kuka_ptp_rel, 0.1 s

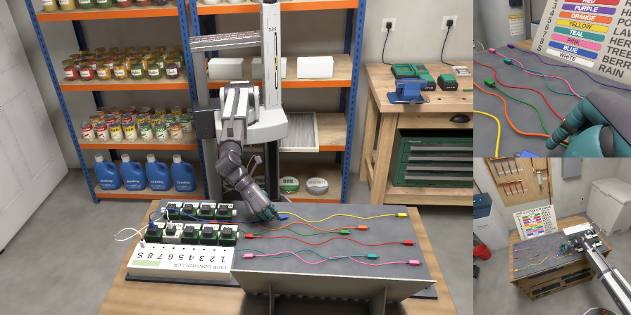R joints 9 92 147 42 -66 -14, 759 46 45, -9 56 -82, 99 15 0, 6, tips 15 30 122, 15 66 123, 6 36 87, -9 31 78, -18 32 70. Torso joints 555. Base. Camera 1762 -113 925, -84 4 -54, 9 99 -7

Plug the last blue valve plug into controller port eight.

PTP_REL {A1 -0.26, A2 -0.13, A3 -0.6, A4 -0.06, A5 0.28, A6 0.11}
